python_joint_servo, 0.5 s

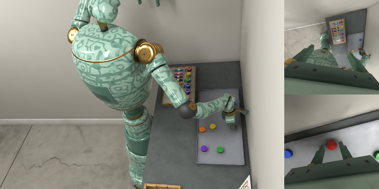R joints -36 44 17 84 63 -65 71, 158 -598 35, 7 -15 -99, -93 -38 -1, 47. L joints 135 2 -95 78 -87 118 -143, 345 -48 637, 0 0 -100, 0 -100 0, 110. Torso joints 521. Base. Camera -741 -918 1390, 48 51 -72, 53 -82 -23
right.servo_j([-0.622, 0.764, 0.305, 1.460, 1.099, -1.139, 1.231])
right.gripper.move(0.047)
left.servo_j([2.349, 0.037, -1.654, 1.363, -1.518, 2.066, -2.503])
left.gripper.move(0.110)
torso.move(0.521)
base.move(0.000, 0.000, 0.000)

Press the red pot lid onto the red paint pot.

right.servo_j([-0.576, 0.747, 0.270, 1.398, 1.076, -1.103, 1.196])
